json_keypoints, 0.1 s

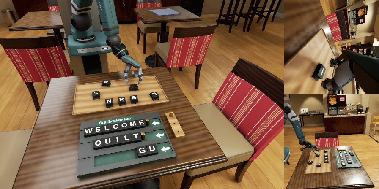R 442 203 812, 53 -22 -82, 39 92 0, 32, tips 15 14 125, 15 79 126, 6 43 74. Camera 1182 -1 1328, -74 25 -62, 32 95 1
{"arm": {"points": [379.0, 229.8, 910.1, 432.1, 178.9, 811.7, 452.2, 227.2, 811.5], "thumb": [15.2, 14.0, 124.6], "index": [15.3, 79.3, 125.9], "middle": [6.5, 43.1, 73.7]}}

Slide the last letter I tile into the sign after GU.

{"arm": {"points": [379.5, 230.4, 907.6, 432.2, 179.5, 809.0, 452.6, 228.2, 808.9], "thumb": [15.3, 14.6, 124.7], "index": [15.4, 80.0, 125.9], "middle": [6.5, 43.3, 73.2]}}
